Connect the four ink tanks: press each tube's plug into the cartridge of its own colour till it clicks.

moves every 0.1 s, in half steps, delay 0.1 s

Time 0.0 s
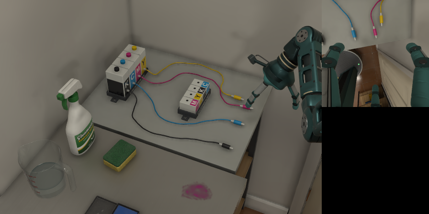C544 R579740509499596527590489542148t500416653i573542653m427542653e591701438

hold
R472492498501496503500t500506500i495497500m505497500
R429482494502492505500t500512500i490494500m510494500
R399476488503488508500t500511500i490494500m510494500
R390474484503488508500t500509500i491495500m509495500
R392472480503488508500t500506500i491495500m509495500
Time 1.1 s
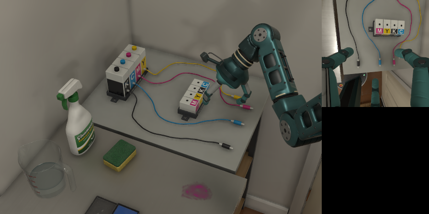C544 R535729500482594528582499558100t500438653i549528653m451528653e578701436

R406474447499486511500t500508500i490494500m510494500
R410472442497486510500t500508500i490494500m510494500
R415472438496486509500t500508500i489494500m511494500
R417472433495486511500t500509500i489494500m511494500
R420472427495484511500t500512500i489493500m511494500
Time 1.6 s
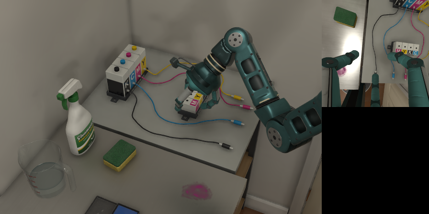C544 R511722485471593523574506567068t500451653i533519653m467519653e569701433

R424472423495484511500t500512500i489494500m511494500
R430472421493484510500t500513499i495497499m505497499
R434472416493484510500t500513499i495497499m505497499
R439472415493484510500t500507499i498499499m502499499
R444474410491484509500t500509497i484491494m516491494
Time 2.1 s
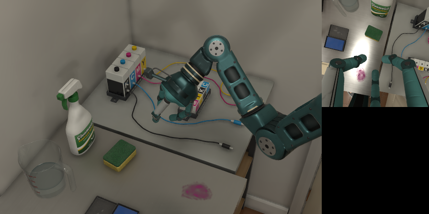C544 R491714463461591513562516577037t500470652i522513652m478513652e562701428

R448472406490482506500t500501500i499500500m501499500
R452472403490482506500t500502501
R459472402490482506500t500501502
R464472400489482508500t500502499i497498499m503499499
R472470397489482508500t500516493i480488489m520488489
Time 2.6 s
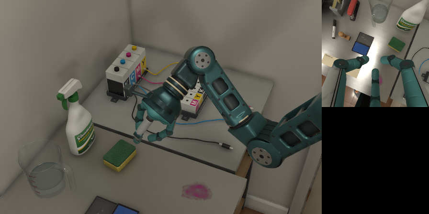C544 R479707437454589499548526584031t500475652i520511652m481511652e556701422

R478472396488482505500t500501501i502501501m498501501
R482474395487482503500t500497502
R485474399487482503500
R490476412489484504500
R494480430492486503500
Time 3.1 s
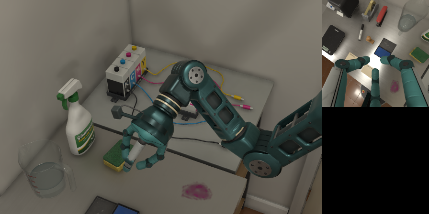C544 R473700410452586482533536587030t500477652i520511652m480511652e552701415

R497488456495492502500
R499494484497496501500
hold
R499500502
hold
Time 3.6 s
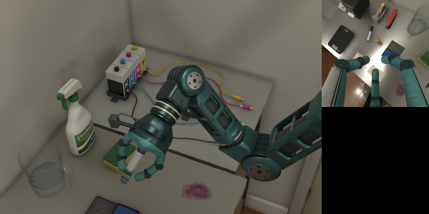C544 R473697402453585477528539588031t500476652i521512653m479512653e550700413

B496500495
B487500484
B474501467
R510496502 B461502452
R514494504 B451503440
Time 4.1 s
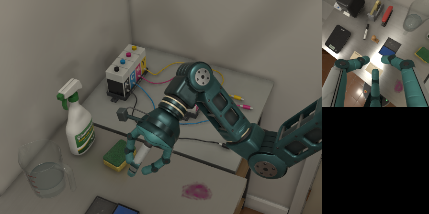C544 R479698410452585480534539586031t500476652i521512653m479512653e556700415

R514494503 B444503433
B441504430
B442504430
B446503434
B453503444
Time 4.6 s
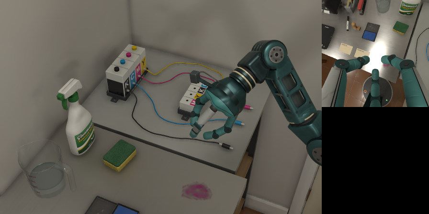C544 R518697435448585493554539574031t500476652i521512653m479512653e591700421

B463502455
R494502500 B475501470
B488501487
R488504500 B502500491
B515500482
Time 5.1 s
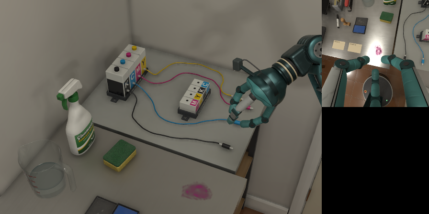C544 R538697442447585500562540567031t500476652i521512653m479512653e612700420

R492504506 B526500465
B535499449
B542498436
R500502506 B548497428
R500502504 B552496426
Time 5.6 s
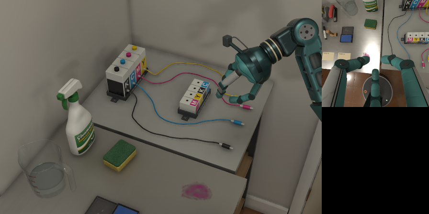C544 R535697470448585508572539557031t500476652i521512653m479512653e605700433

B552496426
B549497430
B544497438
B537498447
B528498461
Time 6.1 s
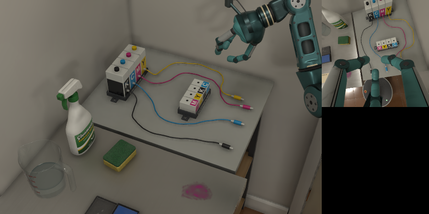C544 R540698514452585520584539537031t500476652i521512653m479512653e600700461

B517499477
R501496493
R498496492
hold
hold
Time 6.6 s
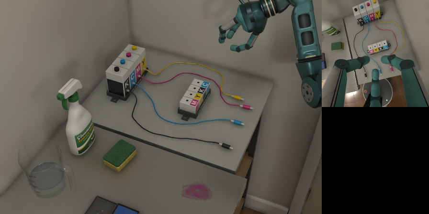C544 R543698523453585523586539532031t500476652i521512653m479512653e600700469

hold
hold
E504500
E520498
E548495
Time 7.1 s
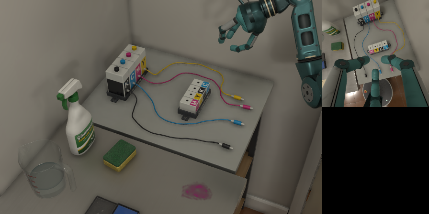C544 R543698524453585523586539532031t500476652i521512653m479512653e600700469

E582492
E613489
E636487
E648486
E646486
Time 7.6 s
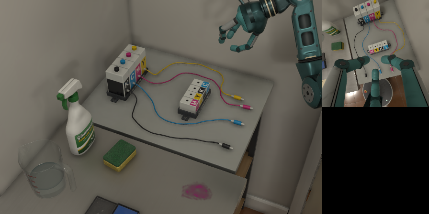C544 R543698523453585523586539532031t500476652i521512653m479512653e600700469

E632487
E607489
E573493
hold
hold
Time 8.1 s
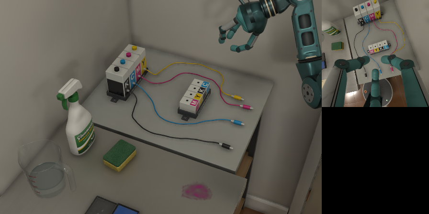C544 R543697523453585523586539532031t500476652i521512653m479512653e600700469

hold
hold
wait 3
R500502500
R500512500e500512500
R500526500e500528500
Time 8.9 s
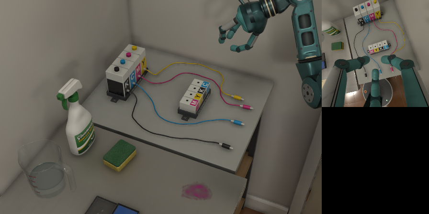C544 R543698523453585523586539532031t500476652i521512653m479512653e600700469

R500540500e500540500
R500548500e501544496
R500552500e502546494
R500546500e500544497
R500542500e500542500
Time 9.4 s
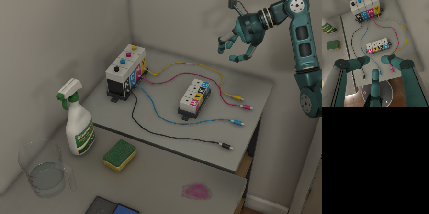C544 R543708523453585523586539532031t500476652i521512653m479512653e600710468

R500540500e500540500
R500540500e500540500
R500540500e500542500
R500540500e499542502
R500540500e499542502
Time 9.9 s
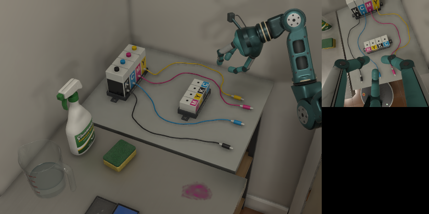C544 R543720523453585523586539532031t500476652i521512653m479512653e600721468

R500542500e500542500
R500542500e500542500
R500538500e499542502
R500528500e498538509
R500516500e498524506
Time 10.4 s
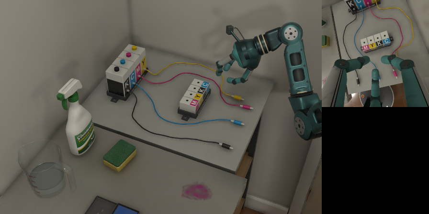C544 R543731523453585523586539532031t500476652i521512653m479512653e600732468

hold
hold
hold
hold
R504500501500502500500
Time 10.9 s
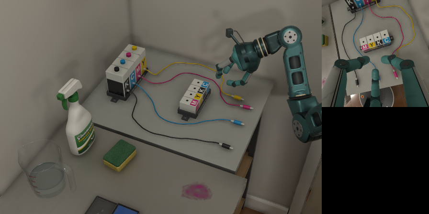C544 R543732523453585523586539532031t500476652i521512653m479512653e600735469

R522498511497514500500
R543500521494526498500
R555524525493532499500
R555552525493534499500
R547576522494530498500
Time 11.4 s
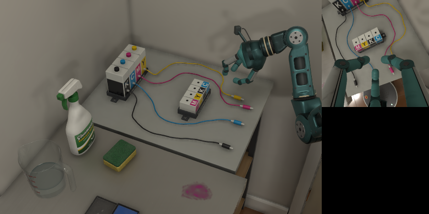C544 R551734527457586527590540517031t500476652i521512653m479512653e602737467

R540584518494526498500
R534588516497520497500
R528584513498518499500
R521568510498514499500
R515550507498510499500
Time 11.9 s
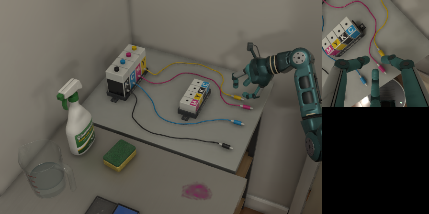C544 R562755532465588532592539494031t500476652i521512653m479512653e607742455

R507528504
hold
hold
hold
hold
R491500508489500491500
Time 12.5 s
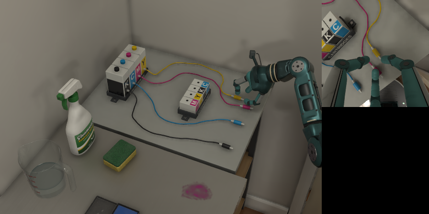C544 R564762533467588533592538490031t500476652i521512653m479512653e608743452

R481502516478498479500
R476502522474498472500
R476506522474500472500
R478512520474500472500
R479520519474498475500
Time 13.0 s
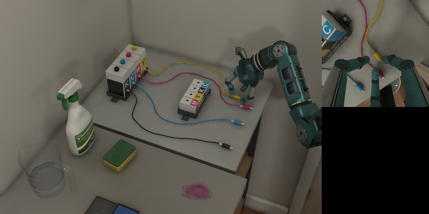C544 R559764537485598514597517485031t500476652i521512653m479512653e602737466

R483528514480498480500
R487532510486500486500
R492530506492500491500
R497522503
R500512500
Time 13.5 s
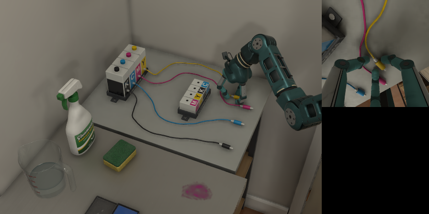C544 R556771539500600499599500485031t500476652i520512652m479512652e595730477

hold
hold
Rt500504500i496498500m504498500
hold
R500508500t500504500
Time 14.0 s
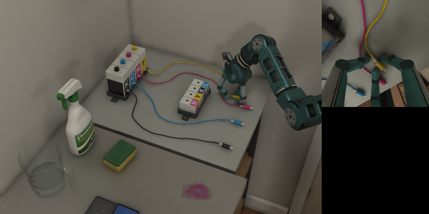C544 R556771539500600500599500485028t500478652i520511652m480511652e595730477

Rt500504500i496498500m504498500
Rt500504500i496498500
Rt500504500i496498500m504498500
Rt500504500i496498500m504498500
Rt500504500i501500500
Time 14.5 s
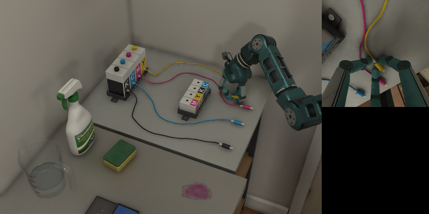C544 R556771540500600500599500485018t500484652i515509652m485509652e595730477

Rt500502499i497498498m503498498
Rt500506497i491495495m508495495
Rt500510495i484491492m514492492
Rt500511494i483490491m514492491
Rm513492492
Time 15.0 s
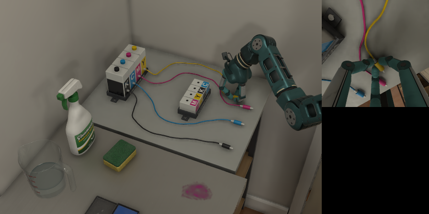C544 R556771540500600500599500485011t500489650i515509651m488507651e595730477

Rt500507496m512493493
hold
hold
R500482497500498506500
R501456496504498514500
R498424499509496521500
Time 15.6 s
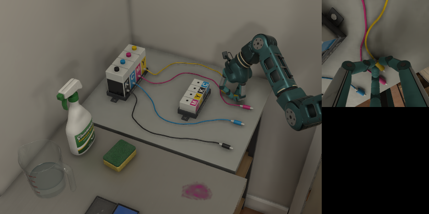C544 R556769539497600501599503486009t500491649i515509652m490506650e595730476

R494408498511496527500
R488404495513494532500
R482412493511494533500
R475422495511494533500
R471432494513494534500
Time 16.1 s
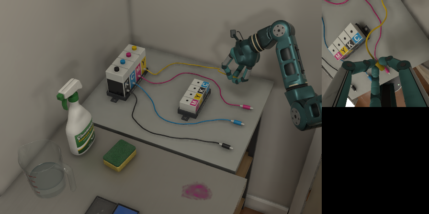C544 R552745539471595511595530492009t500491649i515509652m491505649e599731477

R465444492514492533500
R461454491514494533500
R455464491513494534500
R451474490513494534500
R448482490513494534500
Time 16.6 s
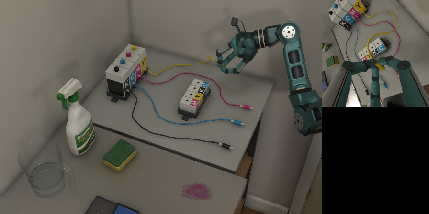C544 R541732537443580519582558502008t500491649i515509652m491505649e601733474

R447490489514494533500
R445498488514492533500
R445504488514492536500
R449514489514494536500
R454526490514494533500
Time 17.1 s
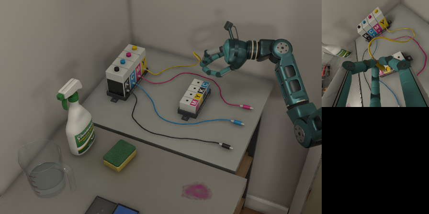C544 R526730534420556523559579516008t500491649i515509652m491505649e600737466

R460542492514494533500
R464556493513494532500
R475560495511496525500
R487554497509496518500
R496540499505498512500
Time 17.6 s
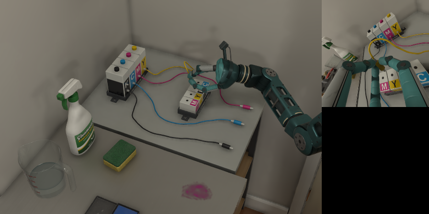C544 R517742532408530524536589527008t500491649i515509652m491505649e600739461

R499528502
R500514500502500501500
R500504500
hold
R500500500500500500500
R500502500
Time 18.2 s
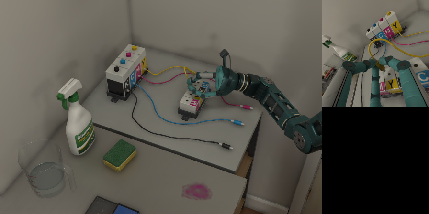C544 R516747532406526524532590529008t500491649i515509652m491505649e599739462

R500510500
R500516500
R500520500
R499518502
R499514502
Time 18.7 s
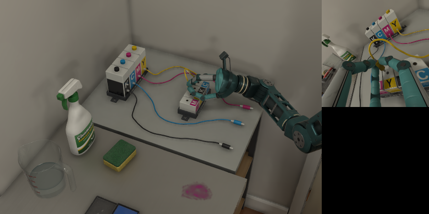C544 R516750532406526524532590529008t500491649i515509652m491505649e599738462

R500512500
R503512500
R503512500
R506512500
R507516498
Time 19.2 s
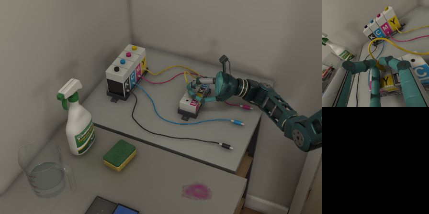C544 R517753532406525524532590529008t500491649i515509652m491505649e599738463

R507520498
R510522498
R508522499497500497500
hold
hold
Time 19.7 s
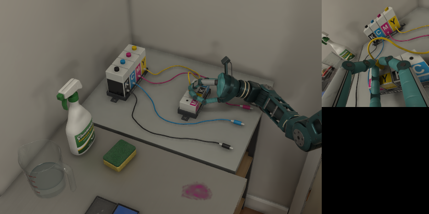C544 R518754531406524524531590530008t500491649i516509652m492505650e599738464

hold
hold
hold
R500510500498502487500
R499500502497502476500t500503498i485492492m506496495
R497498503493504471500t500495502i494497497m498501500
